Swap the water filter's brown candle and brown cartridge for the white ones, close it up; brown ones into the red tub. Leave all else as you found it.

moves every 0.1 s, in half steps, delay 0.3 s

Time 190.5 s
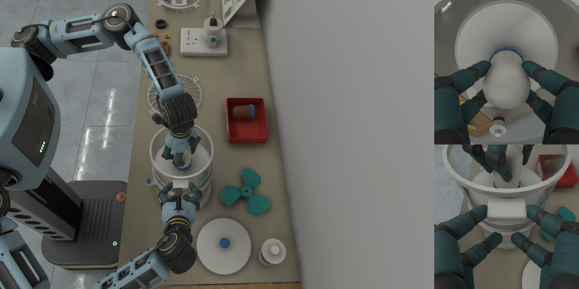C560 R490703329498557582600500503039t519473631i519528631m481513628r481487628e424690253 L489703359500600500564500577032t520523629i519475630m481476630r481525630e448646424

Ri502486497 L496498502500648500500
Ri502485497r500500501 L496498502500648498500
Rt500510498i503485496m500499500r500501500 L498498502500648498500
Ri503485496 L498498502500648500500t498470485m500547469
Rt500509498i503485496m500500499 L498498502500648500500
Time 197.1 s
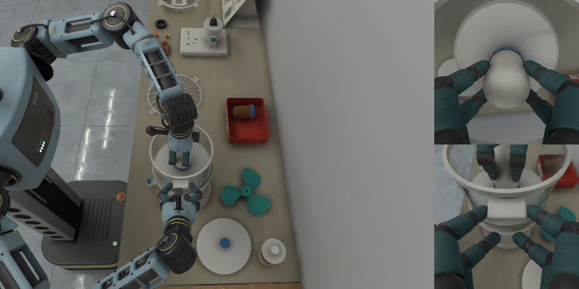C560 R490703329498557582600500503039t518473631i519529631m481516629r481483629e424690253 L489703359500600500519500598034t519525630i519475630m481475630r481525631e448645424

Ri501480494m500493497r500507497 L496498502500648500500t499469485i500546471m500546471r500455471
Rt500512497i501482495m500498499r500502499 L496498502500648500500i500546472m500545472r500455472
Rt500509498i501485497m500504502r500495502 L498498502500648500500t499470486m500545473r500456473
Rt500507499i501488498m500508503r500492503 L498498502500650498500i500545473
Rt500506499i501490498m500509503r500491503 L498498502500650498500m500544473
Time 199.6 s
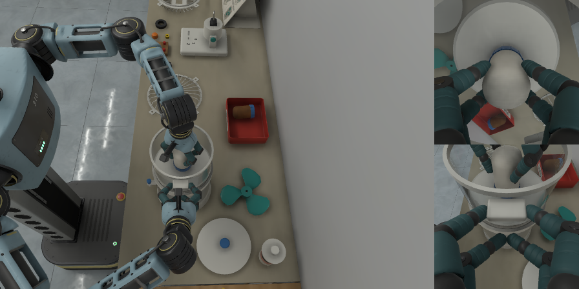C560 R490703329498557582600500503038t518473631i519528631m481507626r481493626e423690253 L489704359500600500417500556032t520523630i519475630m481476630r481524630e450657425

Rt500508499i500488498m500507503r500493503 L498498502500504500500
hold
Rt500510498i500485496m500499499r500500499
Ri500484496r500502499 Lt499478492i501536483m501535483r501465483
Rt500509498i500485496m500499499r500501499 L498498502500504502500t499492498i500513496m500513496r500487496
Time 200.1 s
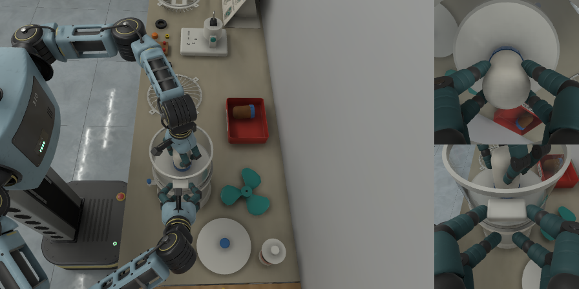C560 R490703329498557582600500503039t518473631i519528631m481515629r481485629e423690253 L489704359500600500434500575032t520523630i519475630m481476630r481524630e451658425

Ri500486497 L496498502500500502500t500501500i500499500m500499500r500501500
Rm500501501 L496498502500462500500t500503500i500497500m500497500r500503500e500494496
L496498502500418500500t500504500i500495500m500495500r500504500
L496498502500382500500t499507500i500493500m500493500r500508500
L498498502500364500500t499508500i500492500m500493500r500508500
L498500504500358500500t499505501i500496501m500496501
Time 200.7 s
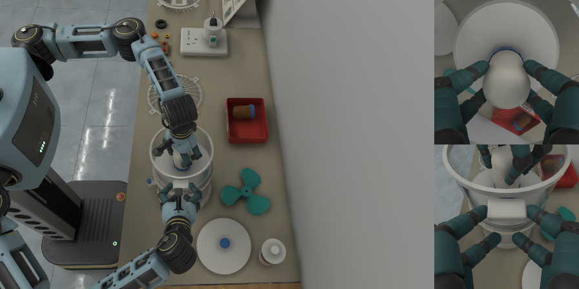C560 R490703329498557582600500503039t518473631i519528631m481515628r481485628e423690253 L489704359500600500428500569038t520527630i519472630m481473630r481527631e450657425

L498500504500356500500r500502501
Rt500508498i500487497r500499500 L496500504500356500500
L496498502500356500500i500501500r500499500
L498498502500356500500r500499500
Rt500509498i500486496r500501500 L498498502500356500500e498486498
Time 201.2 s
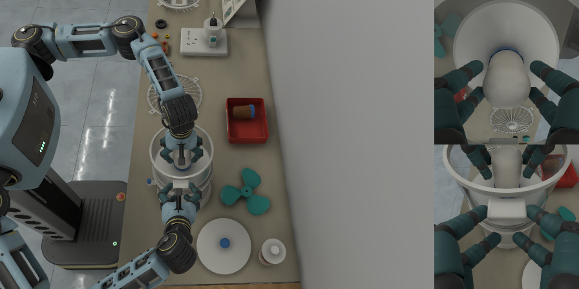C560 R490703329498557582600500503039t518473631i519528631m481515629r481485628e423690253 L489704359499600500401499483052t519534631i519466631m481466631r481535631e450656425

Rt500510498i500483496m500497499r500503500 L498498502500356498500
Rt500511497i500482495r500504499 L498498502500356498500
Ri500483496 L496498502500354500500
Rt500510498i500484496m500499500r500501500 L498498502500354500500
Rt500509498i500485496m500501500r500498500 L498500502500356500500
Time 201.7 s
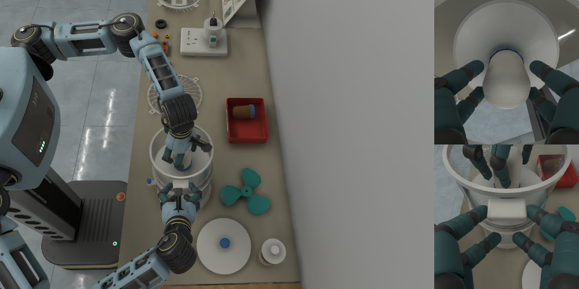C560 R490703329498557582600500503039t518473631i519528631m481514628r481487628e423690253 L489704359500600500470500405051t519534631i519466631m481466631r481534631e450654426

Rt500508499i500486497m500502501r500497501 L498500502500356500500
Rt500507499i500487497m500503501r500496501 L496498502500356500500
L496498502500356500500
Rm500502500 L498498502500356500500
Ri500488497m500502500 L498500502500356500500
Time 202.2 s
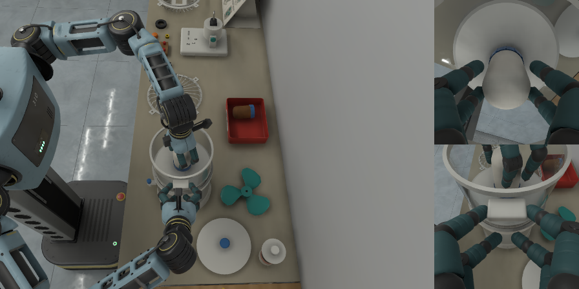C560 R490703329498557582600500503039t518473632i519528631m481514629r481486628e423690253 L489704359500600500556499417051t519534631i519466631m481466631r481534631e450652426

L498500502500356500500
Rt500509498i500486497m500499500r500501500 L498498504500356500500
Rt500510497i500484496m500497499r500503499 L498498504500356500500
Ri500483496m500496499 L498498502500356500500e496484492
Rt500510498i500484496 L496500502500356500500
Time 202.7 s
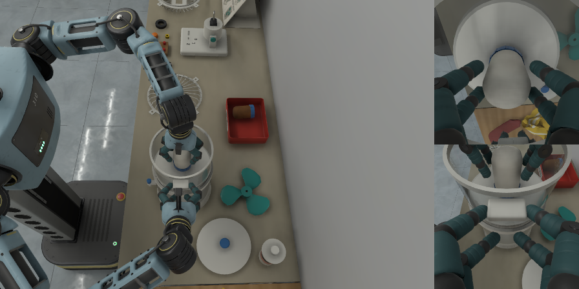C560 R490703329498557582600500503039t518473632i519528631m481517629r481484629e423690253 L489704359501600500600499502051t519534631i519466631m481466631r481534631e449650425

L498500502500354500500
Ri500483496r500502500 L498498502500356500500
Rr500501500 L498498502500364500500t500494500i500506500m500506500r500494500
Ri499485496m500501500r500499500 L498498502500404500500t500496499m500506499r500495499
Rt500508499i499486497m500502501r500497501 L496498502500456500500t500484497i500524494m500525494r500476494
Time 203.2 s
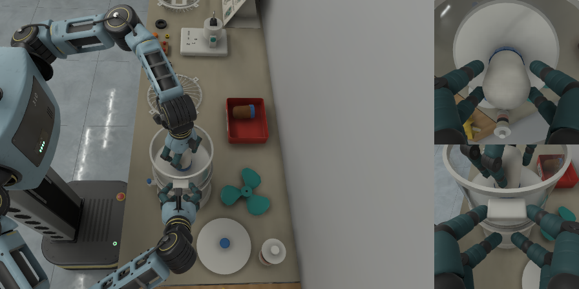C560 R490703329498557582600500503039t518473631i519528631m481513628r481487628e423690253 L489704359500600501552499585051t519534631i519466631m481466631r481534631e448647425

Ri499488497m500504501r500496501 L496498502500528500500t500495500i500505500m500505500r500495500
Rt500507498 L496500502500586500500t500500501m500501500r500499500
Ri499489498m500503501r500497501 L496500502500624500500t500486496i500524492m500523492r500477492
Ri499489498m500503501 L498500502500640500500t500472488i500543477m500542478r500457478
Rt500509498i499486497m500499500r500501500 L498500502500644500500t500464481i500551464m500550465r500449465
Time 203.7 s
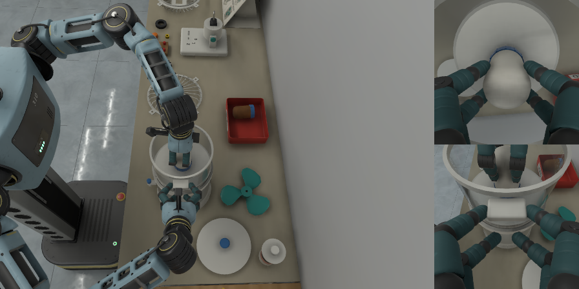C560 R490703329498557582600500503039t518473632i519528631m481515629r481485629e423690253 L489704359500600501515499599037t519527631i519474631m481474631r481527631e448646424

Rt500512497i499481494m500493497r500507497 L498500504500644500500t499466482i500549465m500549466r500450466
Rt500514497i499478494m500490497r500509497 L498498504500646500500t499468484i500549466m500548467r500451467
Ri499479494m500492497 L498498502500646500500t498469485i500548468m500547469r500452468
Rt500513497i499480494m500497499r500503499 L498498502500646500500r500452469
Rt500511498i499483496m500503501r500498501 L496498502500646500500
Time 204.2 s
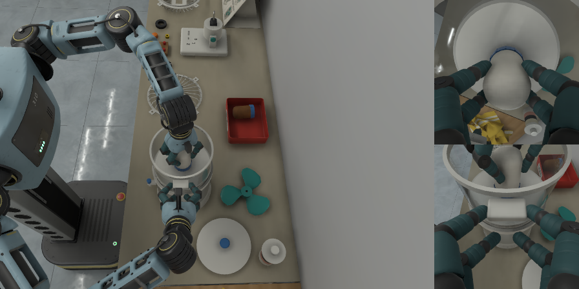C560 R490703329498557582600500503038t518473631i519528631m481512628r481488628e423690253 L489704359500600500594500535032t520524629i519476630m481477630r481525630e449649425

Rt500508498i499486497m500507502r500494502 L496498502500646500500t499470485i500547469m500546469r500453469
Rt500507499i499489498m500508503r500492503 L496498502500646500500
Rt500506499i499491498m500508502r500492502 L496498502500646500500
Ri499489497m500504501r500496501 L498498502500646498500
Rt500509498i499486497m500499500r500501500 L498498502500646500500
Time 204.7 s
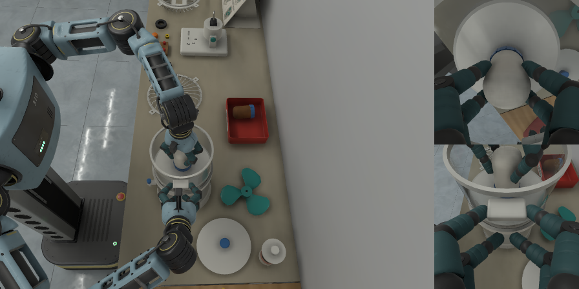C560 R490703329498557582600500503039t518473631i519528631m481513628r481488628e423690253 L489704359500600500585500448032t519524629i519476631m481476630r481524630e450652425

Rt500511497i499482495m500494498r500506498 L498498502500646500500
Rt500514497i499479494m500491497r500509497 L498498502498646500500
Ri499480494r500507497 L498498502498646500500
Rt500512497i499481495m500497499r500502499 L496498502498646500500
Rt500509498i499484496m500503501r500497501 L496498502500640500500
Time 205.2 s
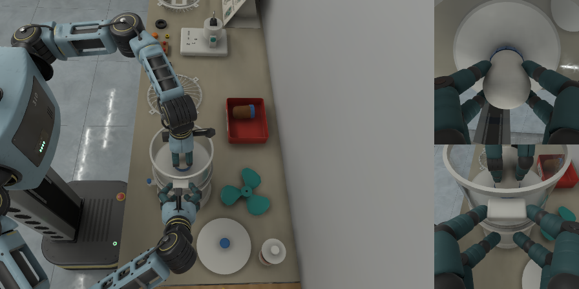C560 R490703329498557582600500503039t518473631i519528631m481514629r481486629e423690253 L489704359500600500501500400032t519524629i519476631m481476630r481524630e450654425

Rt500507498i499487497m500507502r500493502 L496498502500610500500
Rt500506499i499489498m500508503r500492503 L496498502498576500500
Ri499490498m500507502r500493502 L498498502498550500500
Rt500509498i499485496m500499500r500500501 L498498502498538500500
Rt500512497i499481495m500494498r500506498 L498498502500534500500
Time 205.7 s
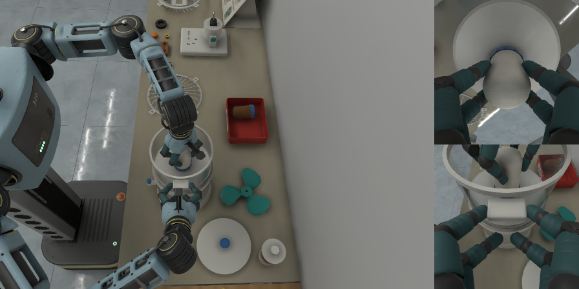C560 R490703329498557582600500503039t518473631i519528631m481515628r481485628e423690253 L489704359500600500419500441032t519524629i519476631m481476630r481524630e450656426

Rt500514497i499479494m500490497r500510497 L496498502500532500500
Ri499480494m500493497r500507497 L496498502500532500500
Rt500513497i499481495m500498499r500502499 L496498502498532500500
Rt500511497i499485496m500504501r500497501 L496498502498532500500
Rt500509498i499488497m500507502r500493502 L496498502498532500500
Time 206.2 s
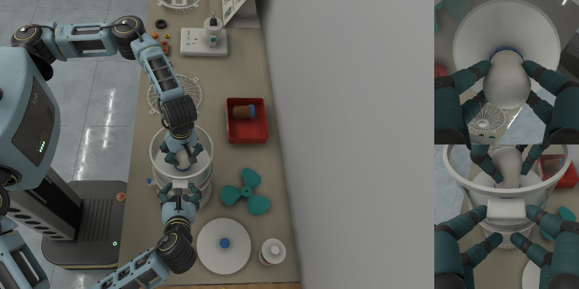C560 R490703329498557582600500503038t518473631i519527631m481511627r481489628e423690253 L489705359500600500408500461032t519524629i519476631m481476630r481524630e450656425

Rt500508499i499489498m500508503r500493503 L496498502500532500500
Rt500509498i499489497m500504501r500495501 L496498502500532500500
Rt500512497i499484496m500498499r500502499 L498498502500526500500
Rt500513496i499483495m500495498r500505498 L498498502500520500500
Rt500515496i499481494m500493497r500507497 L496498502500516502500
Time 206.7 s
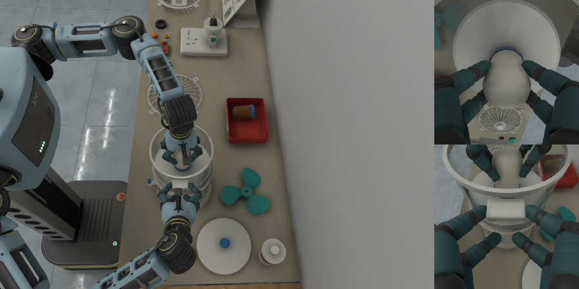C560 R490703329498557582600500503039t518472632i519527631m481515629r481485629e423690253 L489705359500600500402500481032t520524629i519476631m481476630r481524630e450656426

R498498502t500516496i499481494m500493498r500507498 L498498502500500500500t499470486i501548468m501546469r501453469
Ri499482495r500504499
Ri499482495m500498500
hold
hold
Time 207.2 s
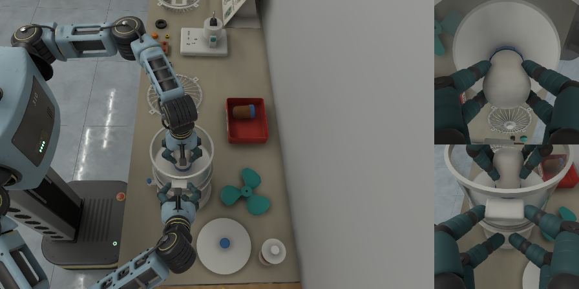C560 R489703329498557582600500503038t519471631i519526630m481508626r481491626e423690253 L489705359500600500401500489032t520524629i519476631m481476630r481525630e450657425

Rt500514496i499483495 L496498502500498500500t499473488i501544473m501543474r501456473
R498498500t500506499i499492498 L496496502500494500500t499487496i501523492m501522492r501477492
Rt500499500i500501500 L496482502t500501500i500499500m500499500r500501500
R496494496t500497500i500502500m500503500r500497500 L496464502t500502500i500497500m500497500r500503500
R496488488t500495500i500504500m500505501r500495501 L498438502t500504500i500496500m500496500r500504500
R496480478t500487499i500512500m500522503r500478503 L496420502t500501500i500498500m500498500r500501500
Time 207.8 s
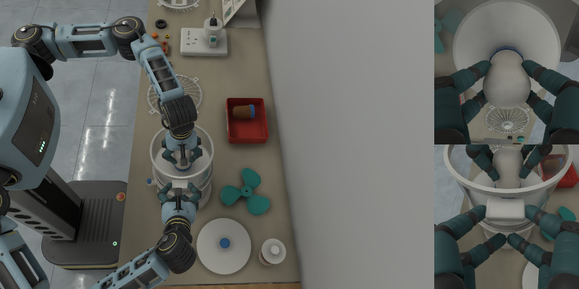C560 R490703329498557582600500503039t519472631i519527631m481508626r481492626e423690253 L489705359500600500401500487032t520524629i519475631m481476630r481525630e450656425

R498470462t500490500i500513500m500524504r500476504 L498426504498498498500t500505500i500495500m500495500r500504500
R501460450t500499500i500504500m500518503r500482503 L500440506494496498500t499501501i500499500m500499500r500501500
R509454448498506500500t500503500m500512502r500489502 L504454510488490494500t499501501m500499500
R516450456496512500500t500505500i500495500m500503501r500497501 L508462514482484492500t499497501i500504500m500503500r500497500
R528448472492524500500t500501500i500499500 L512468520476480488500t499492499i500514498m500513498r500487498
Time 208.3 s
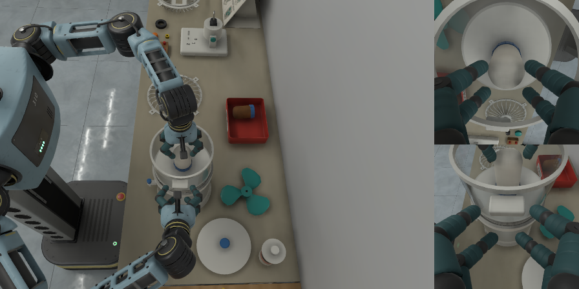C560 R490700326498557582600500503060t519461631i519536631m481523629r481477629e423688252 L489694359500600500401500485041t520528630i519471631m481471631r481529631e450652424

R536448484490532502500t500506499i500490499m500488498r500512498 L514474526470476486500t499496500i500504500m500504500r500496500
R542448492490538502500t500505500i500495500m500497500r500503500 L518482530466472484500t500496501i500504501m500504501r500496501
R544450494490538502500t500505500i500495500m500498500r500502500 L520486532466470482500t500495500i500508499m500507499r500493499
R540454492492532500500t500505500i500493500m500495500r500505500 L520488532466470482500t500483494i500526489m500526490r500474490
R532460490494522500500t500509498i500486497m500486497r500513497 L520490530466472482500t500495499i500508498m500508498r500492498
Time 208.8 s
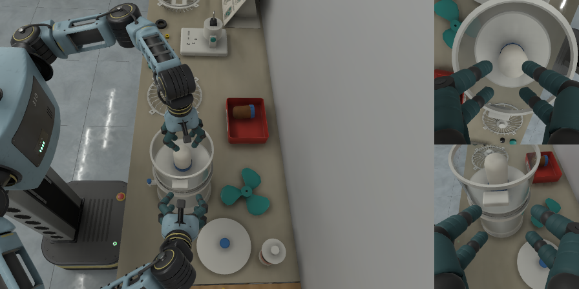C560 R494691317506560580600500493053t519465631i519534631m481531631r481469631e422684250 L491686362507599488403504475030t519524630i519478630m481477630r481523630e449650432

R520472492t500501500i500500501m500501500r500498500 L520492530464472482500t500485495i500521491m500521491r500480491
R508484498498506500500i500504501 L522492530464472482500t500507503i500487505m500488505r500512505
L522494532464472482500t500507503i500487505
Rm500505501 L522496532466472482500
L522500532466472482500
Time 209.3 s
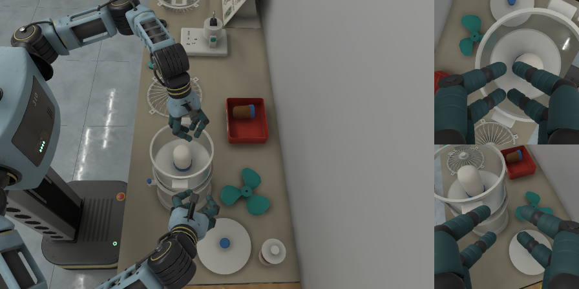C560 R502682315520564574596501473031t519475630i519522630m481520629r481479629e426680251 L496684367524592468411507454004t519513628i519493626m481492626r481508626e445654448

L520504530466472484500
L518514526470476486500
L514522522474480488500
L510532516482486490500
R498498500 L504542510488490494500
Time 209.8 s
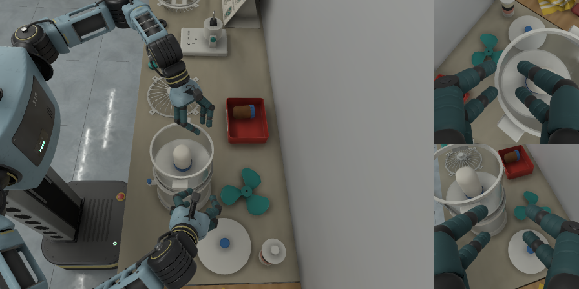C560 R503682315521564574596500472041t519471631i519529631m481529631r481471631e426679251 L502683373542578454423504436023t518520631i519481631m481481631r481519631e439660461

L500560504
L498576502
L498576500
L498562502t500495500i500505500m500505500r500496500
L496540502
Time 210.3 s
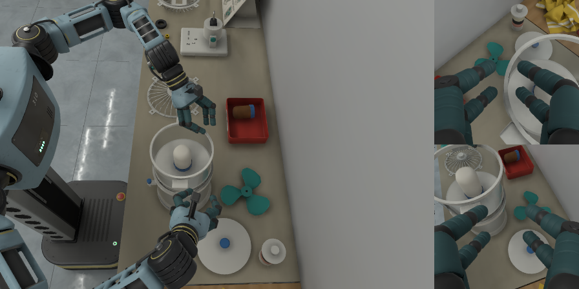C560 R503682315521564574596500472041t519471631i519529631m481529631r481471631e426679251 L504690375552569450430500428023t518520631i519480631m481481631r481520631e435666467

L496522502t500495500i500505500r500496500
Lt500495500i500505500m500505500r500496500
L498504500t500495500i500505500m500505500r500496500
L498504500t500495500i500505500r500496500
Lt500495500i500505500m500505500r500496500
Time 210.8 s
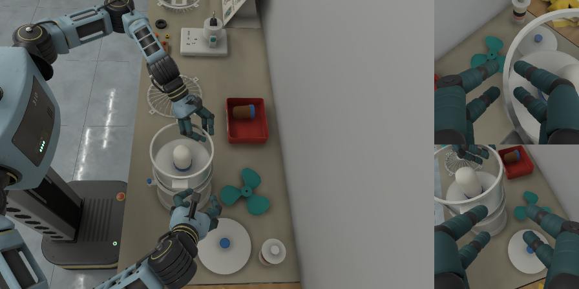C560 R503682315521564574596500472041t519471631i519529631m481529631r481471631e426679251 L504701375552569450430500428015t518515631i519484631m481485631r481516631e435671467

L498502502t500495500i500505500m500505500r500496500
Lt500500499i500505500m500505500r500496500
Lt500501500i500500499m500499500r500496501
Li500500499m500499499r500495500
L498500502r500495500
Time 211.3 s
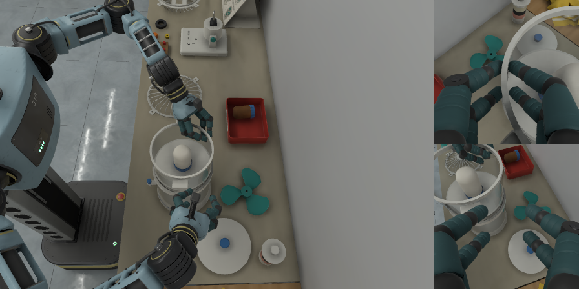C560 R503682315521564574596500472041t519471631i519529631m481529631r481471631e426679251 L504702375552570450430500428002t518509632i519491632m481490631r481511631e435671467

Lt500493497i500512495m500513495r500490495
Lt500479488i500532480m500532480r500471480
Lt500469478i500544462m500545462r500459462
L498498504498502502500t500468475i500545456m500546456r500457456
L498494504492500508500t500469477
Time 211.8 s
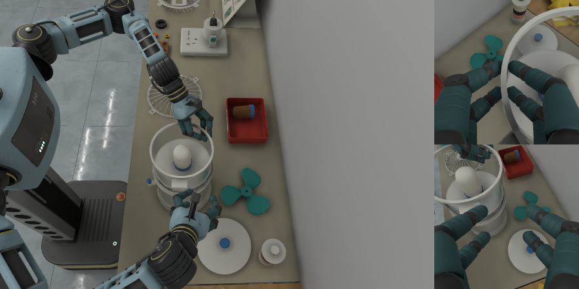C560 R503682315521564574596500472041t519471631i519529631m481529631r481471631e426679251 L504702375552570450431500428000t518508630i519492631m481492631r481506631e435671467

L498492504488500516500t501474482i500541465m500541465r500462466
L500490504486500520500t501476484i500539468m500540468r500464469
L498482502486500518500t501472481i500541463m500543462r500461464e504492496
L498470502t501469477i500543458m500545456r500458458
L496450500t501468477
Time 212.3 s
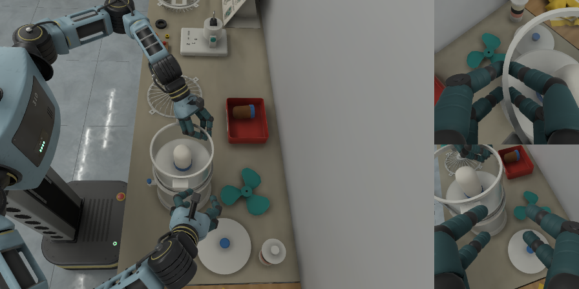C560 R503682315521564574596500472041t519471631i519529631m481529631r481471631e426679251 L504702375548571448431494428000t518507629i519494630m481492630r481505630e435671467

L496424502
L492412512496502502500
L484416528498504502500
L471436556498510502500
L455462586498516502500
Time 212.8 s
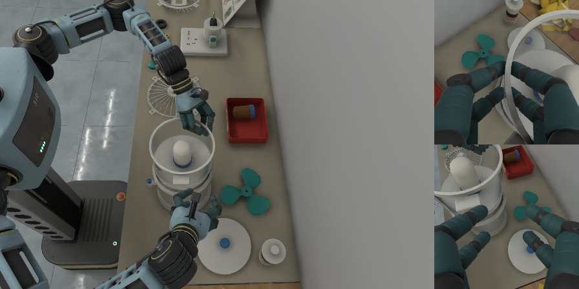C560 R503682315521564574596500472041t519471631i519529631m481529631r481471631e426680251 L504694375544571445431487429000t518508630i519495630m481492630r481505630e435668467

L445486611498524502500
L437508625498532502500
L435528627498534504500
L435544623498534504500
L433560611498530504500
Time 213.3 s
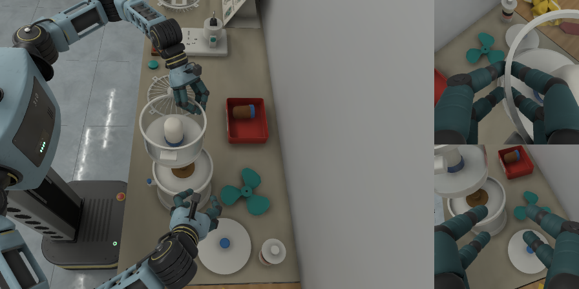C560 R503682315521564574596500472041t519471631i519529631m481529631r481471631e426680251 L498685389539571441425488435000t518508630i519495630m481492630r481505630e428666474

L433578599498522504500
L437596579498516504500
L443614555
L454628530
L464636510
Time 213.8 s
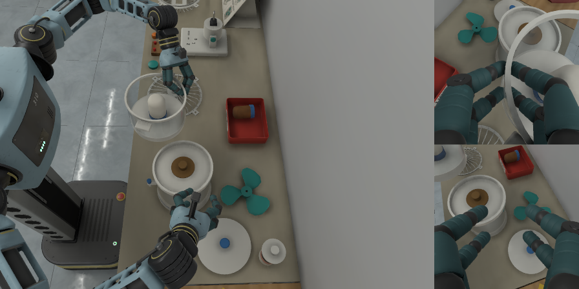C560 R503682315521564574596500472041t519471631i519529631m481529631r481471631e426680251 L485695412526571434413487452000t518508630i519495630m481492630r481505630e408670487

L474642496t501469478m500546455r500459459e496516500
L482642492e510526494
L488636492e522530490
L490624496500500502500
L492602498
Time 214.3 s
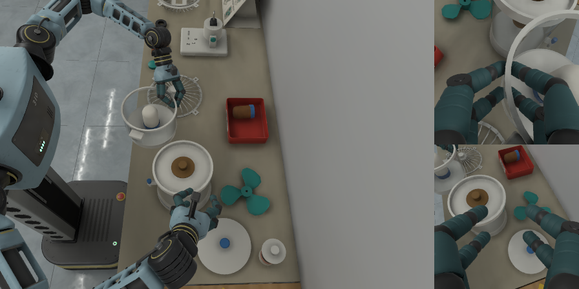C560 R503682315521564573596500472041t519471631i519529631m481529631r481471631e426680251 L478722416524571433412486455000t518508630i519495630m481492630r481505630e398672490

L494572498
L496542500500500498500
L496522500502500490500
L496510500504500484500
L494506500506500480500
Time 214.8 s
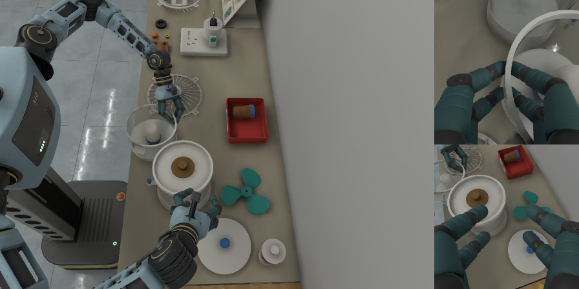C560 R503682315521564573596500472041t519471631i519529631m481529631r481471631e426679251 L477744415524571433412487455000t518508630i519495630m481492630r481505630e401678488

L496504498504500482500t501483491i500526483m500529482r500475484
L496502498t500501500i500501500m500499500r500499500
Lt500503500i500498500m500497500r500501500
L496500500500500496500t500505500i500497499m500495500r500503499
Lt500511501i500490499m500490500r500511499
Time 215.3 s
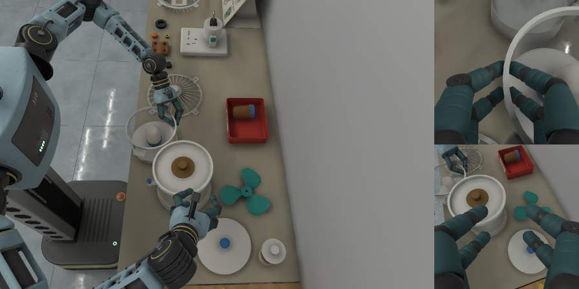C560 R503682315521564574596500472041t519471631i519529631m481529631r481471631e426679251 L477747415532570436411498454000t518508629i519494630m481493630r481506631e400678488

Li500488499m500489500r500513499
Lt500506501m500492500r500514500
Li500495500r500511500
Lt500501500m500499500
Li500500501
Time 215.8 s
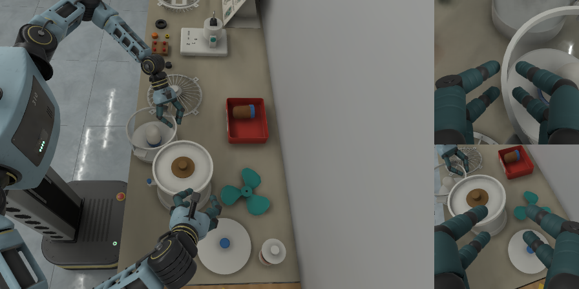C560 R503682315521564574596500472041t519471631i519529631m481529631r481471631e426679251 L477747415533569436411500454020t518519631i519483630m481482631r481517630e399678489

hold
L500498498r500499500
Lr500498501
Lr500497501
Lr500496501
Lr500496500
hold
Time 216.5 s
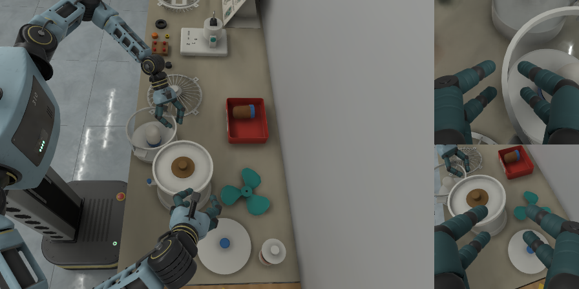C560 R503682315521564574596500472041t519471631i519529631m481529631r481471631e426680251 L477747415533569436411500454024t518520631i519480631m481480631r481525630e399678489

R500502500i500499500m500499500 L498496500
R510512496500506498500t500504500i500494499m500494499r500505500 L498482500
R522524492500512498500t500502500i500498500m500498500r500502501 L498462500
R536536486502522498500t500504499i500494499m500495499r500505500 L498430500
R546544484502532498500t500499500i500501500m500501500r500499500 L498404498
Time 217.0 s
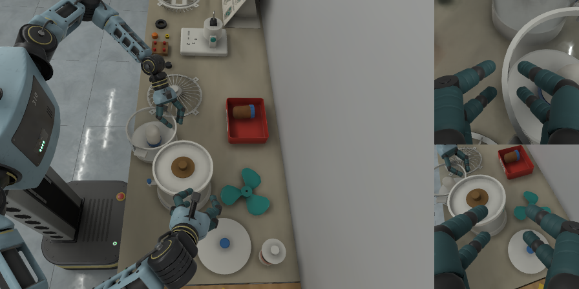C560 R503682315521564573596500472041t519471631i519529631m481528631r481471631e426680251 L477746415533569436411501454024t518520631i519480631m481480631r481521631e399678489

R552550483502540498500t500499500r500499500 L500388490
R554552483502546496500 L504386476498502500500t500501500m500499500
R554552483502548496500 L513400448496504500500
R554552483502550496500 L519416418496506498500t500504500i500496500m500496500r500503500
R554554485502550496500 L523438392492510496500
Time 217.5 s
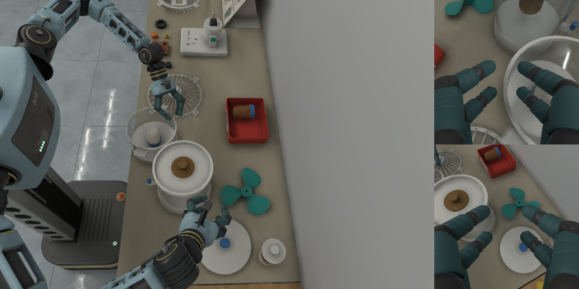C560 R512690312535564569589500455036t519473631i519526631m481526631r481473631e425682251 L477731414534569436411501454024t518520631i519480631m481480631r481521631e396674490

R556554485502552496500 L525452376490512496500t500506500i500494500m500494500r500506500e590524465
R556554485502552494500 L523460368488510494500e594522457
R554552483502550494500 L519462366488508494500i500497500e594518451
R554552483502550494500 L515458368488506494500
R552552483502550494500 L513456376
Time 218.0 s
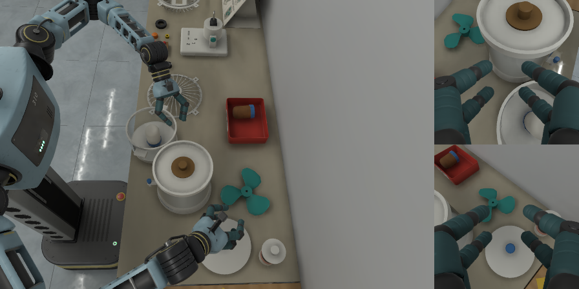C560 R524701309557562554569499428037t519473631i519527631m481526631r481473631e423684250 L481716396531566432409500459034t518525631i519475631m481475631r481525631e406676487

R554552483502550494500 L511460398492504496500
R554552483502550494500 L509468424
R554552483502550494500 L504478456
R554552485502550494500 L500488480
R554552485502548496500
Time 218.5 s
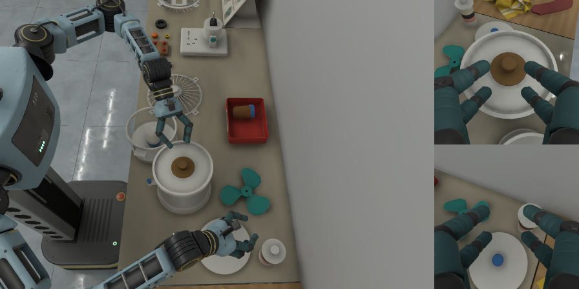C560 R535712304574559533541499409037t519473631i519527631m481526631r481473631e425688254 L485708372530561427407500463038t518527631i519473631m481473631r481527631e424678476

R554552485502546496500
R550546487500538496500
R542540488500528496500
R526526492
hold
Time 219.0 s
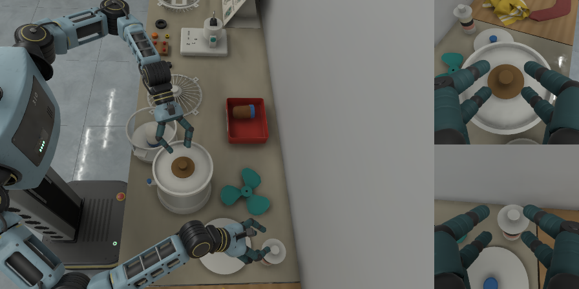C560 R547722300582557508510500401037t519473631i519527631m481526631r481473631e431695263 L485706368530560426407501463038t518527631i519473631m481473631r481527631e428678473

hold
R498500500500502500500
hold
hold
R512510500 L504514490
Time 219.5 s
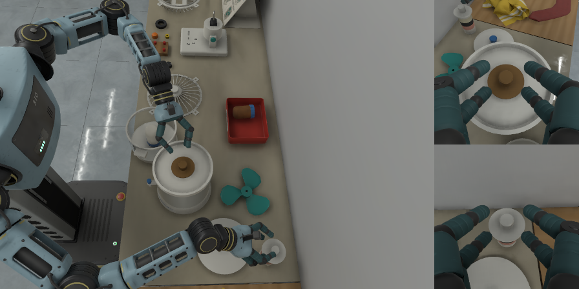C560 R552727299583556501501500400037t519473631i519527631m481526631r481473631e435698269 L485706368530560426407501463038t518527631i519473631m481473631r481527631e428678473

R528526500 L508530476
R548548500 L516550460
R560560501 L520564450
R556556501 L518560454
R540542502 L512546464500500500500
R520524502 L504528480
